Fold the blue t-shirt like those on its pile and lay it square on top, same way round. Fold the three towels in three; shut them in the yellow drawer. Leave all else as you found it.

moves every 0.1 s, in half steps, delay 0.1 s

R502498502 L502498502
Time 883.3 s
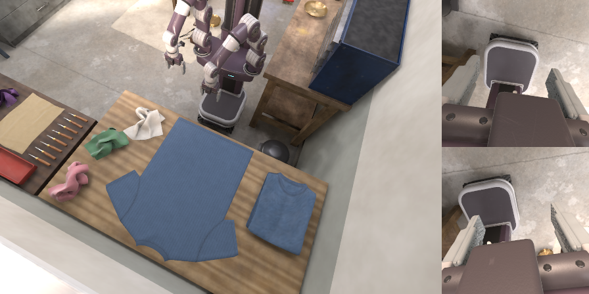C568 R447754481500600500408500539094e481661528 L503760436501600501408500538094e547669476

R502496502 L502496502
R502492500e500494500 L502492500e500494500
R502484500e500486498 L500486500e500486500
R502478502e500478498 L500478502e498478500
R500472502e500472500 L502472502e500472500
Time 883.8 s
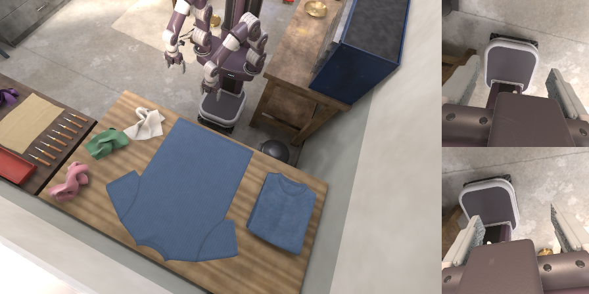C568 R447751481500600500408500539094e481658529 L503757436501600501408500538094e547666476

R500466500e500466498 L502466502e500466500
R502460500e500462500 L502460500e500462500
R502454502e502460502 L502454500e502460500
R502450502e504458504 L502450502e504458502
R502452502e502458502 L502452502e502458502
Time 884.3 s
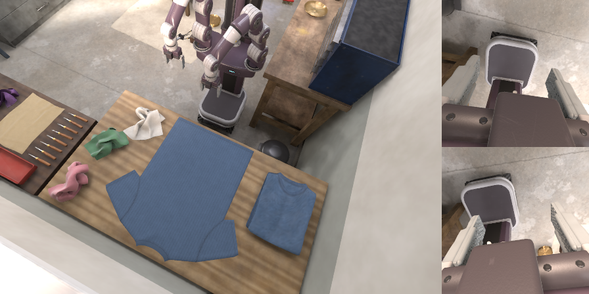C568 R447740481500600500408500539094e481647529 L503745436501600501408500538094e548655477

R502456500e500458500 L502454502e500458500
R502456500e500460500 L500456500e500458500
R502456500e500458500 L500458500e500460500
R502458502e500458500 L502460502e500460500
R502458502e500460500 L502458502e500458500
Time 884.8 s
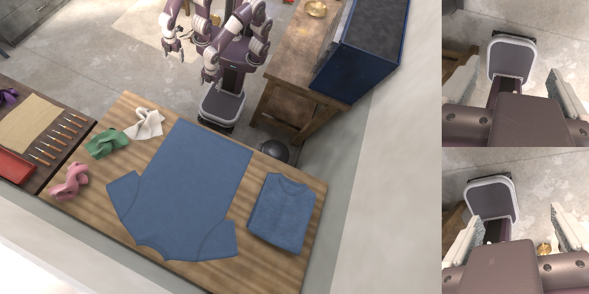C568 R447728481500600500408500539094e481636529 L503734436501600501408500538094e548644477

R500456502e500458500 L502456502e500458500
R500456500e500458500 L502456502e500456500
R502458500e500458500 L502458500e500460500
R502460502e500458500 L502460500e500462500
R502458502e500460500 L502458502e500460500
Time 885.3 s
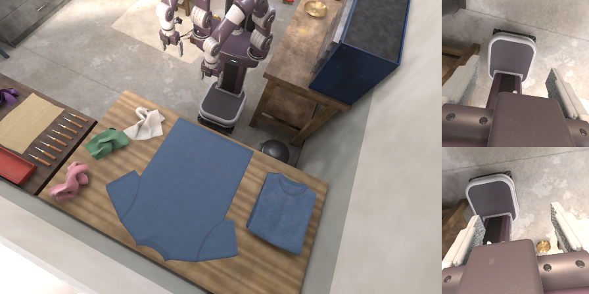C568 R447716481500600500408500539094e481624529 L503722436501600501408500538094e548632477

R502458502e500460500 L502458502e500460500
R502460502e500460500 L502460502e500460500
R502460500e500460500 L502460500e500462500
R502456500e500460500 L502456500e500458500
R502458502e500458500 L502456502e500458500
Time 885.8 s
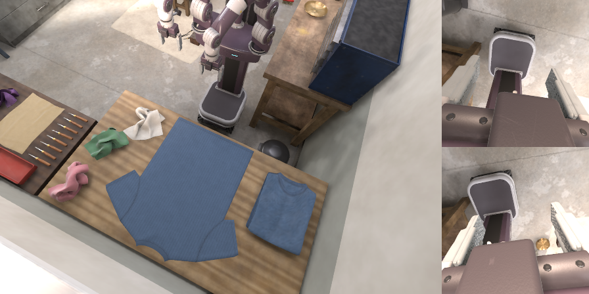C568 R447705481500600500408500539094e481613529 L503710436501600501408500538094e548621477

R502456502e500458500 L502456502e500458500
R502456502e500458500 L502458502e500460500
R502456500e500458500 L502458502e500458500
R502458500e500458500 L502458500e500460500
R502458502e500460500 L502458500e500460500
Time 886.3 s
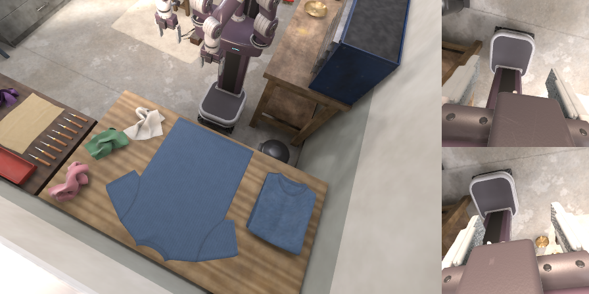C568 R447693481500600500408500539094e481601529 L503699436501600501408500538094e548609477

R502460502e500460500 L502458502e500460500
R502458502e500460500 L502458502e500460500
R502458502e500460500 L502458502e500460500
R502458502e500460500 L502458502e500460500
R502458500e500460500 L502460502e500462500
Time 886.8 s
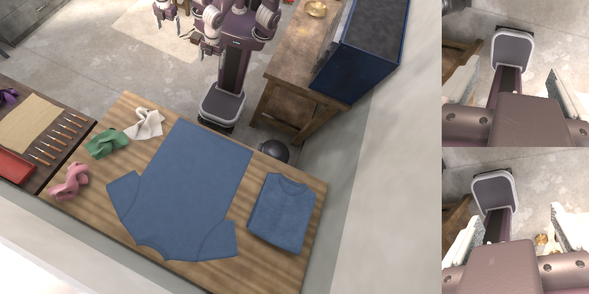C568 R447682481500600500408500539094e481590529 L503688436501600501408500538094e548598477

R502460500e500460500 L502462502e500462500
R502460502e500460500 L502458500e500462500
R502460502e500460500 L502458500e500460500
R502458502e500460500 L502458502e500460500
R502458502e500460500 L502458502e500460500
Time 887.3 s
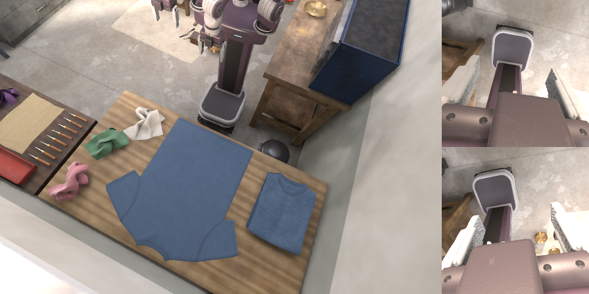C568 R447671481500600500408500539094e481579529 L503677436501600501408500538094e548587477

R502458502e500460500 L502458502e500460500
R502460502e500460500 L502460502e500462500
R502464500e498462498 L502464502e498462500
R502470500e496462496 L502470502e498464498
R502476502e498470496 L502478500e498472498
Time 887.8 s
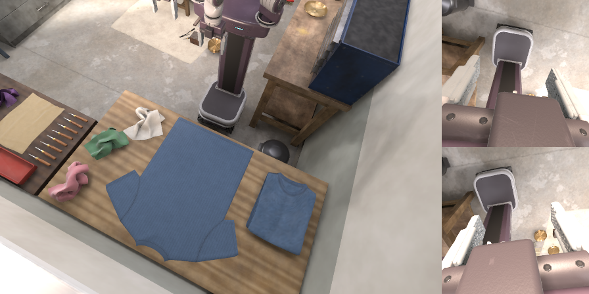C568 R447661481500600500408500539094e481568528 L503667436501600501408500538094e547576477

R502482502e500480500 L502484500e500482498
L502490502e500492500
hold
R504496502
hold
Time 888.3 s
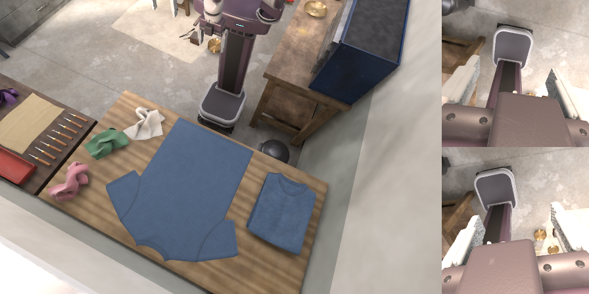C568 R447659481500600500408500539094e481566528 L503665436501600501408500538094e547574476

hold
hold
L520498493
L539498480498498500500
L560498469494498502500
L574498462494498502500
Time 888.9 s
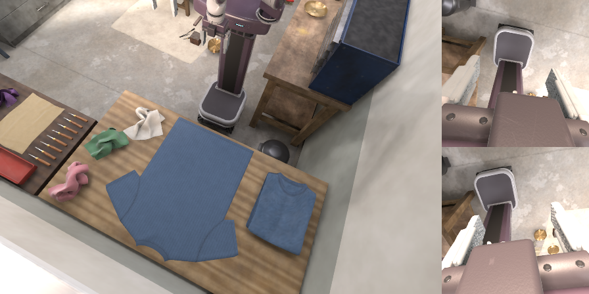C568 R447659481500600500408500539094e481565528 L508665433500600500407500538094e551573476

L581498459494496500500
L583498457494496500500
L581498457494496500500
L581500459494496498500
L583498459492498498500
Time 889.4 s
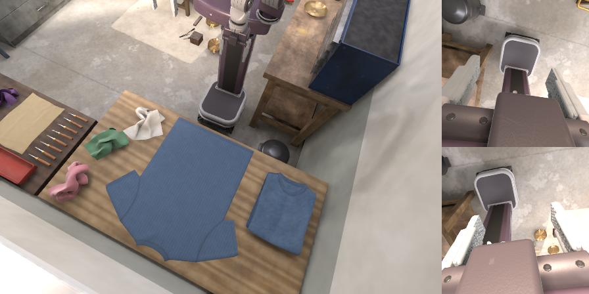C568 R447659481500600500408500539094e481565528 L530665421499600495406501535094e560571475

L583498459492498500500
L581498459494496500500
L581498457494496500500
L583500457492496498500
L581500459494496498500
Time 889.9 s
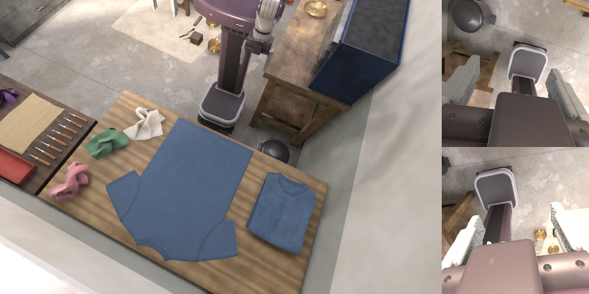C568 R447659481500600500408500539094e481565528 L552665409498599489405502532094e568571472

L581498459494496500500
L581498457492496500500
L581500457492496498500
L581498459494498498500
L581498459494496500500
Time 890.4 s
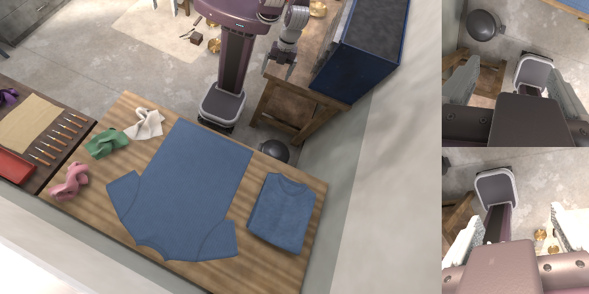C568 R447659481500600500408500539094e481565528 L574666397498599484404503529094e575574465

L581498457492496500500
L581498457492496498500
L579498458494496498500
L564498468494498500500
L545498479
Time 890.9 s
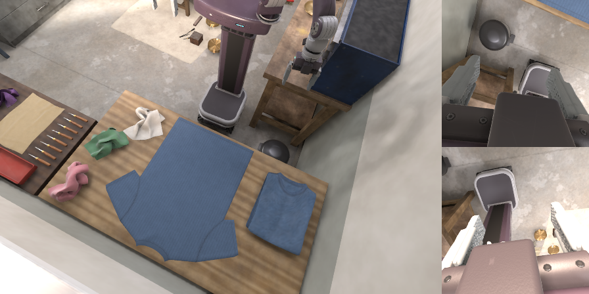C568 R447659481500600500408500539094e481565528 L595666386498598479403504525094e584579458

L523498489
L506498498498498498500
hold
hold
hold
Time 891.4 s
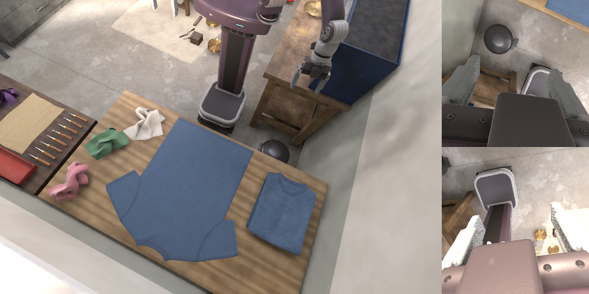C568 R447659481500600500408500539094e481565528 L599666383499597478403505525094e585579457

hold
L500496504
hold
hold
hold
L500498504 B503500500
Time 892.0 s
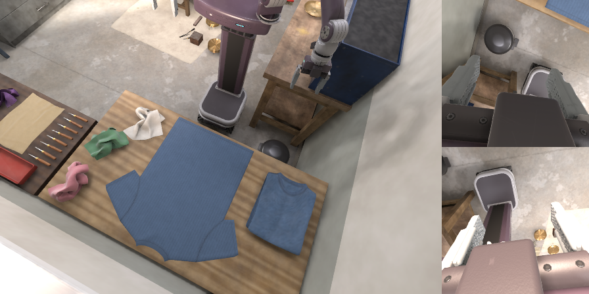C568 R447659481500600500408500539094e481565528 L599666383499597478403505525094e585579457

B511501498
R498500500 B522502496
B533502495
B542503494
B550503493
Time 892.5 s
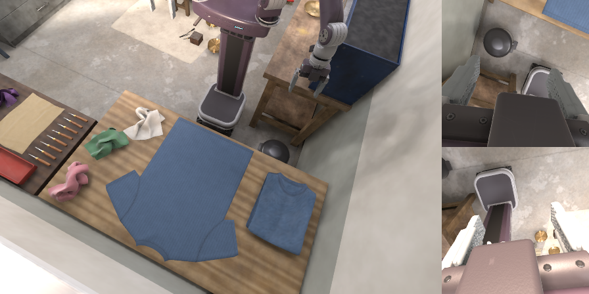C568 R443659472500600500408500540094e476566516 L594665373499597477403505526094e580579443

B556503492
B559504491
B559504491
B557504492
B553503492
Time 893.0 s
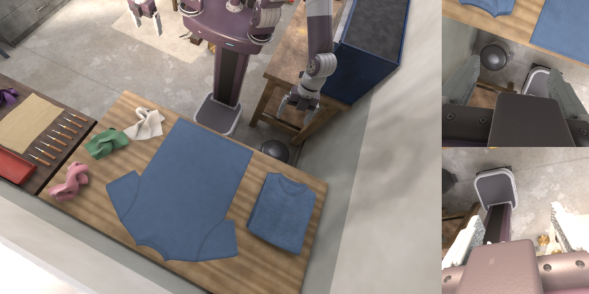C568 R430659444500600500410500543094e465565488 L578666340498597478404505529094e566579412

B547503493
B539503494
B529502496
B518501497
B508501498
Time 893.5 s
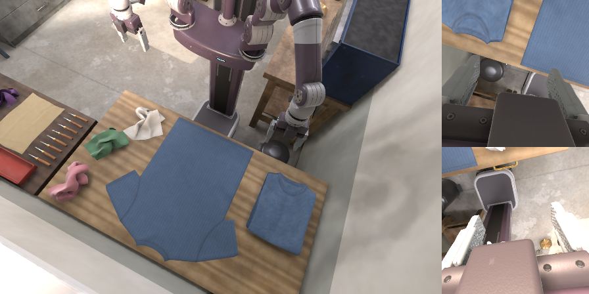C568 R421659426500600500411500545094e458565472 L567666319498598478405505531094e557579394

B505503492
B509508479
B516514465
B522519453
B528523443
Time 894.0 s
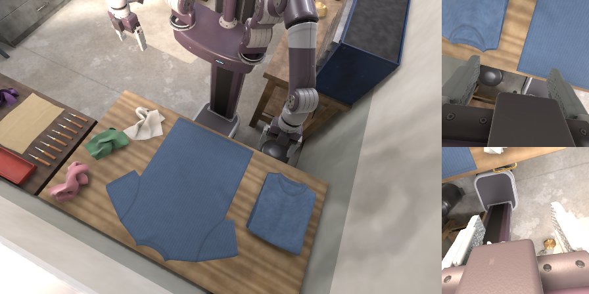C568 R419659428500600500415500552094e460566468 L556665310496597477408505539094e551579380

B532525435
B534527430
B535528428
B535527430
B533525432
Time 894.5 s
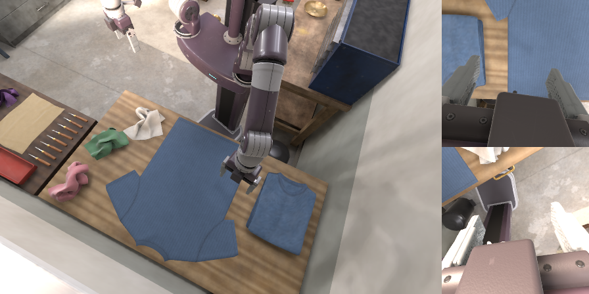C568 R414659429500600500431500572094e464565459 L515666279490597480421505561094e528579350

B529523440
B525520448
B519516460
B513511473
B507505487
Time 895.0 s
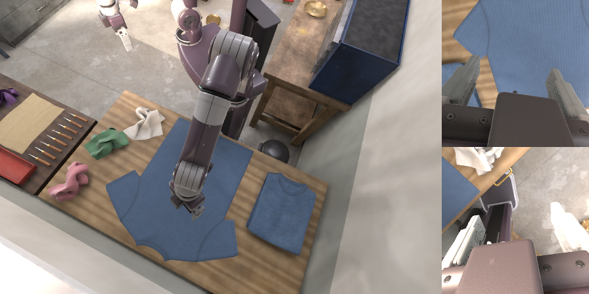C568 R410659432500600500446500584094e465565452 L479666265487598482435505575094e509579334

hold
hold
hold
hold
hold
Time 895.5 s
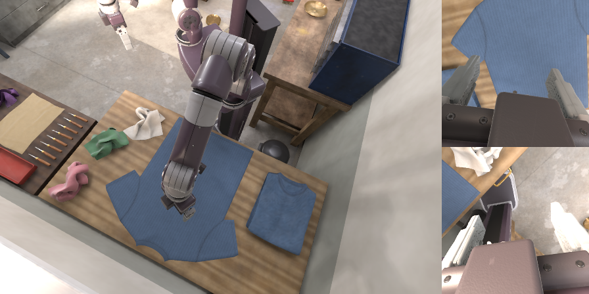C568 R410659433500600500448500585094e465565452 L477665266486597482435505576094e508579333

hold
hold
hold
hold
R502506502e500506500 L502504502e500508500
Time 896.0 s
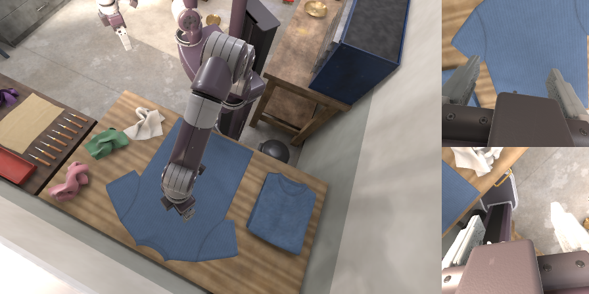C568 R410659432500600500447500585094e465565452 L477665265486597482435505576094e508579333

R500520502e498522500 L500520502e500522500
R500536502e500536500 L500536502e500536500
R502544502e498542500 L502544502e500542498
R502548502e496542498 L502546502e500542498
R502544502e498542500 L502544502e500542498
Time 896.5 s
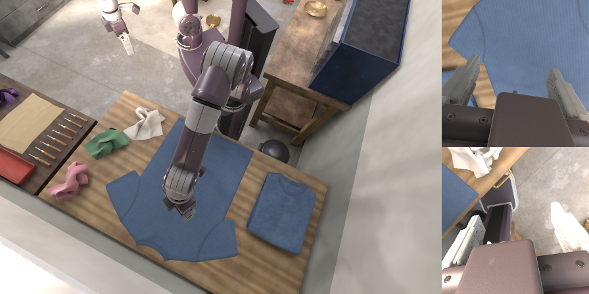C568 R410668432500600500447500585094e464575452 L477675265486597482435505576094e508589333

R502532502e504540502 L502530502e500538502
R502516502e506528502 L502514502e502526504
hold
hold
hold
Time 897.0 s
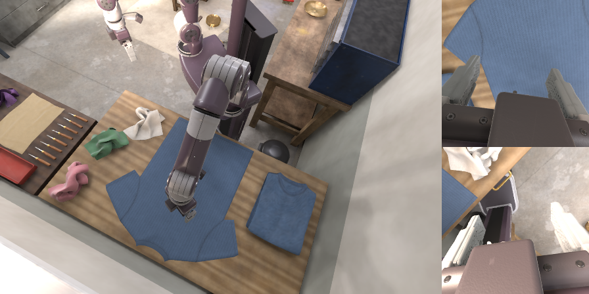C568 R410674432500600500447500585094e465580452 L477680265486597482435505576094e508594333

hold
R508510496500498500460 L486508507500500502460
R519524489502494498460 L469520512498502504460
R527536482502492498471 L453534517498502504460
R533546476502490498500 L441542523498502506489
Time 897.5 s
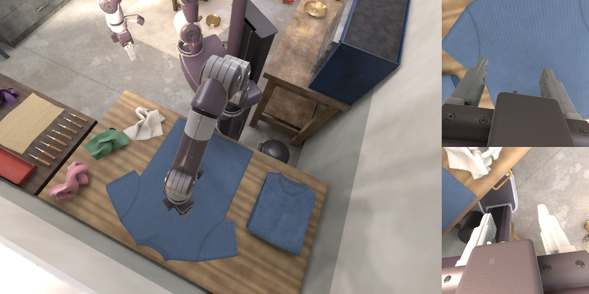C568 R412678430501600501445499584054e463581451 L473684266485597482436504577054e505596333

R536552474502488498500 L434546524496504508500
R538552474502488496500 L434546524496504508500
R538550474502490496500 L434546524496502508500
R540552474502490496500e476510469 L433544524496502508500
R540552474500488496500e476512465 L434546524496504508500
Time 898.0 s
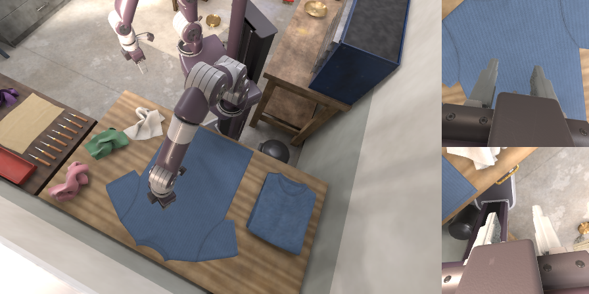C568 R422693422503600505437498577047e457584443 L454697272479595479438503578047e496601331

R538550474500488498500e476516461 L435546522495504510500
R538552474502490498500e478520457 L433546524495504510500
R538552474502488496500e477524453 L433544524496504508500
R538550474500488496500e479526451 L434544524496502508500
R538550474500490496500 L434544524496502508500
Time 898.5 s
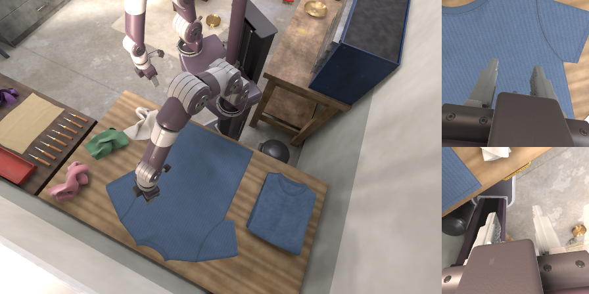C568 R432707414505599509428498570047e451590431 L436711278472593476440503580047e484611330

R538552474500490496500 L433546524496504508500
R538552474500488498500 L433546524498504508500
R538552474502488498500 L433544524497504510500
R536552472502488496500 L434544524495502510500
R536552472500488496500 L434546524496502508500
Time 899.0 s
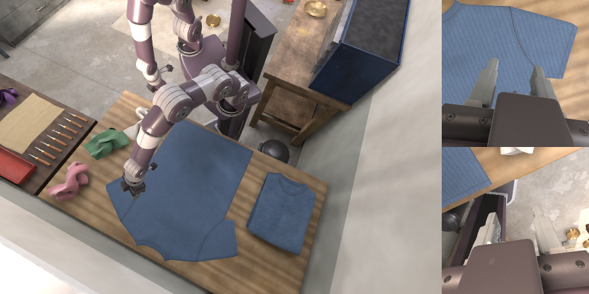C568 R442722406506599512421497562047e449600415 L417724284465590474442501582047e473623331

R536550474500490496500 L433544524496504508500
R536550474502490496500 L433544524496504508500
R536552474502488498500 L434544524496504508500
R536552474500488498500 L433544524495502510500
R536552472500490496500 L433544524495502510500
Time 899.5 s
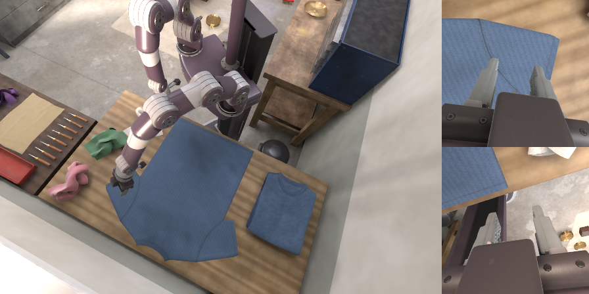C568 R451737399507598516415498553047e453614400 L399737290459587472444501583047e462639334

R536552474502490496500 L432544526496504508500
R536550474502488496500 L434542524496504508500
R529540478500490496500 L449534519496502508500
R521530485500494498500 L465522514496502506500
R510514493 L481510509498502504500
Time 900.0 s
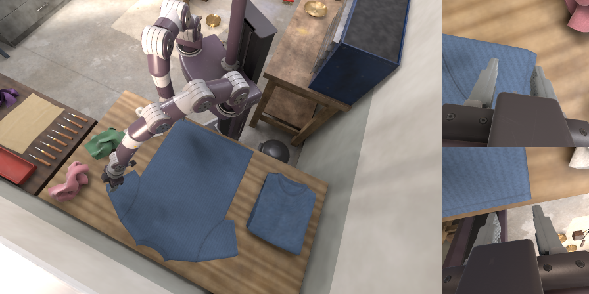C568 R460750391509598519410499544047e459626390 L382749295454584470446500584047e456657338

hold
hold
hold
hold
hold
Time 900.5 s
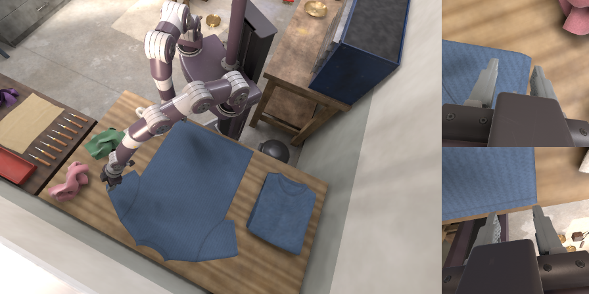C568 R461751391509598519410500544047e459627390 L381750296453583470447500585047e456658338

hold
R502498504
hold
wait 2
R500506502 L500504502
R500516502 L500514502
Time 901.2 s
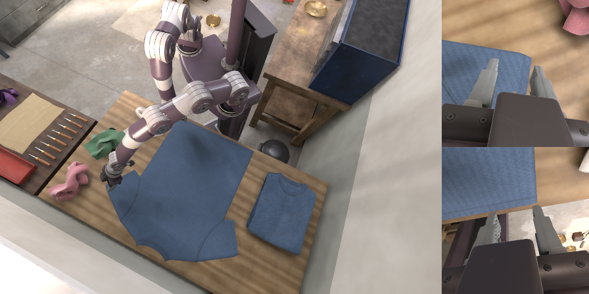C568 R461752391509598519410500544047e459627390 L381751296453583470447500585047e456659338

R500526502 L502524502
R500532502 L502530500
R500534504 L502534500
R500534504 L502534502
R500534502 L502532502
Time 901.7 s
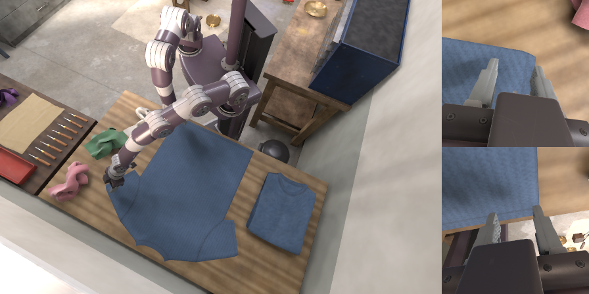C568 R460761391509598519410500544047e458636387 L381759295453583470447500585047e456668338

R500532502 L502532502
R500526502 L500526500
R500518502 L502518502
R500508502 L502506502
hold
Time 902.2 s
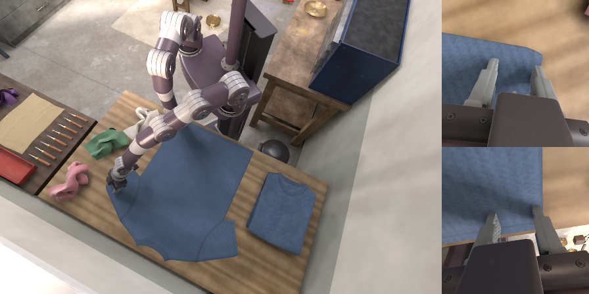C568 R460766391509598519410500544047e457642386 L381766295453583470447500585047e457676339

hold
hold
L500502502
L500504502
L502502502
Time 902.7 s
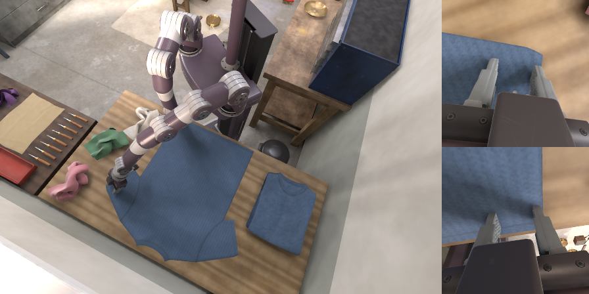C568 R460766391509598519410500544047e457642386 L381766295453583470447500585046e457677339

L502502502
hold
hold
R506504500500500500494 L504502498500500500494
R510504499 L508502492
R508504498500500502494 L506502494500500500494
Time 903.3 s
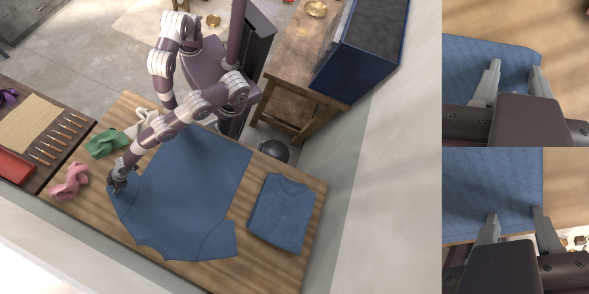C568 R461766391510598518410501544041e458642386 L381766294452583470447500585041e457677338

R504504500500500502494
L504502502500500498496
R502504502500500500496
hold
hold
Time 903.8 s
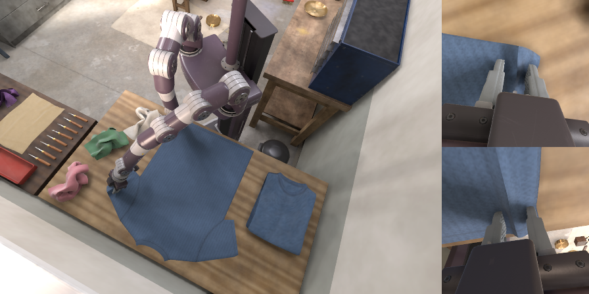C568 R462766390509598518410500544031e458642386 L381766294453583470447500585031e458677338

hold
R506504500502500500494 L506502496500500500494
R510504499 L508502492
R508504500500500500494 L508502494500500500494
hold
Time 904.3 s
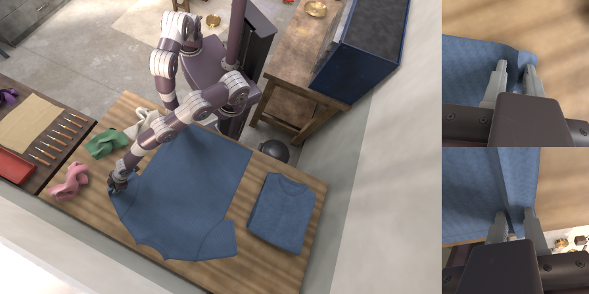C568 R463766390509598518410500544019e460642386 L382766293452583470447500585019e458677337

R502504502500498500497 L504502500500500498497
hold
hold
R508504500502500500494 L506502496500500500494
R512504499 L508502492
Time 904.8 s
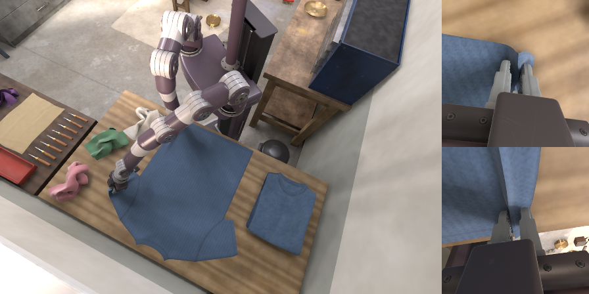C568 R463766389509598518410500544011e460642385 L382766292452583470447500585010e458677337

R510504499500500500497 L508502494500500500497
L506502498
R502504502500500500497 L504502500500500498497
hold
hold
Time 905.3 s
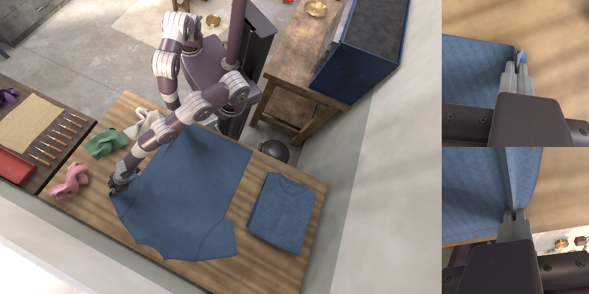C568 R464766389509598518410500544004e461642385 L383766291453583470447500585004e458677336

R502500502502500498500 L504488502500496500500
R502494502 L506472500502492500500
R504486502504500498504 L508452496502488500504
R506480502506500498500 L514438495502486498500
R506480500504500498500 L518436495502484498500
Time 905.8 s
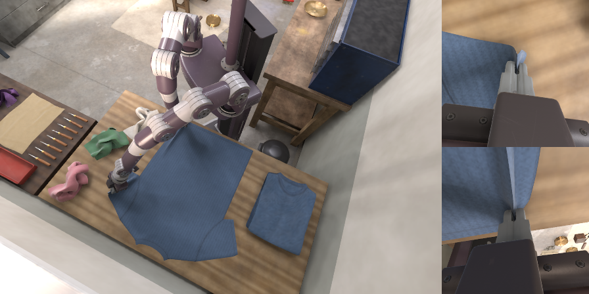C568 R465764389510597521410500544004e462640385 L385758290455583468440499580004e457665336

R508480498504500496500 L522438493502482498500
R510482499506500496500 L531440488502484496500
R510482497 L537444484502484496500
R512482497504500498500 L541450482502484498500
R514484497506500496500 L543452480502484498500
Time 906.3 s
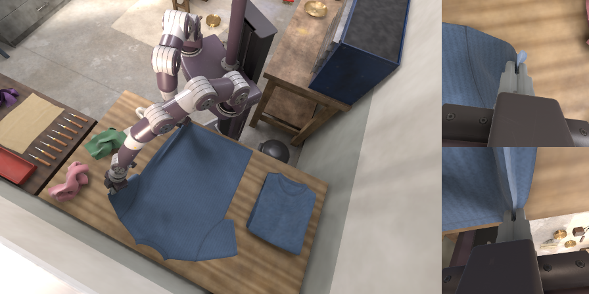C568 R467759387512596525410500544004e463636385 L393742286461585463429498570004e461649336

R514486495 L547456479502484498500
R514486495504500498500 L551460477502484498500
R514488495506500498500 L554466475502484498500
R516490495504500496500 L554470475502486498500
R516492495504500496500 L558474473502486498500
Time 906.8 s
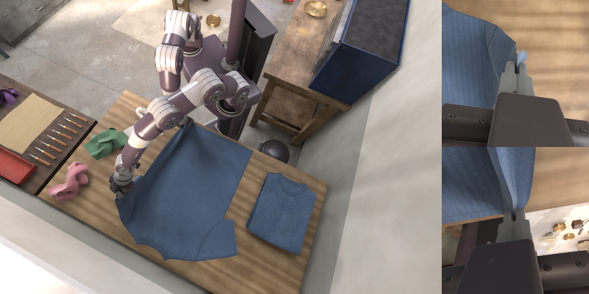C568 R472756385514594530410500543004e466634385 L407733279468586460420498560004e468637333

R516492493504500498500 L560478475502484498500
R518492493504502498500 L560484473502484498500
R518494495504500498500 L560488471502486498500
R516498495504500498500 L560494471502486498500
R516500493 L560500473502484496500
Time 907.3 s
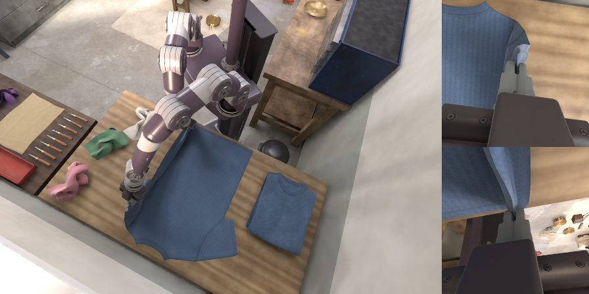C568 R476754383516593534410499544004e469635384 L423729271474587458413497549004e475631330

R518500493500500498500 L560504473502484498500
R518500495500500498500 L560506473500486498500
R516500495 L560510473500486498500
R516502495 L558514473502484498500
R516506495502500498500 L554522475502484498500
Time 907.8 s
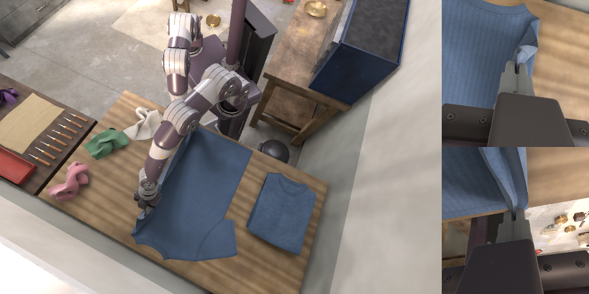C568 R481755381517592535410500544004e473636383 L439732263482588457407498535004e482632326

R516508495 L553530477502484498500
R514508497 L549534479502484498500
R512510495500500500500 L547536481500484498500
R512512497 L543540482500484498500
R512514499502500500500 L541546482502484500500
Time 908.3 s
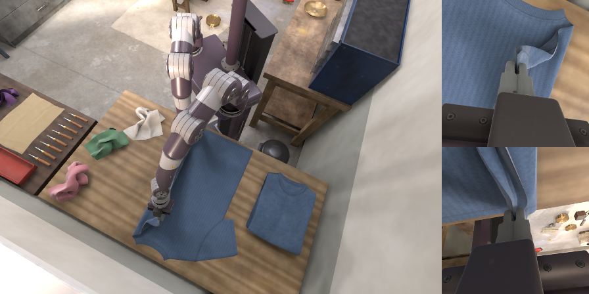C568 R485758379517592536410500543004e475640382 L453743257490590457402499521004e486640321

R510514497 L533550486502484500500
R508514498502502498500 L525554489500484498500
R506516500 L520556493500484498500
R504518502 L516556495500484498500
R502514500 L510546499500488500500
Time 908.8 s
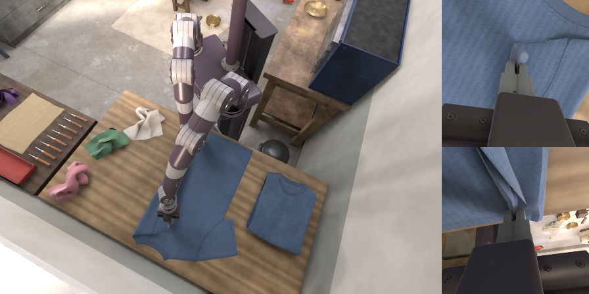C568 R487762378518591537410500544004e476645380 L460759254498591458400500506004e487655317

R502510502 L506532500500492500500
R502504502500500500500 L504516502500494500500
hold
hold
hold
